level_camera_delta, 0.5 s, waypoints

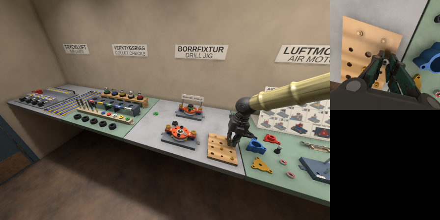R 381 487 463, 0 100 -1, 94 0 -35, 15. Base. Head -2 31. Camera 536, 0 51 86, 100 0 0

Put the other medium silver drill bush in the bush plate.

R423443525500487499493 E501500
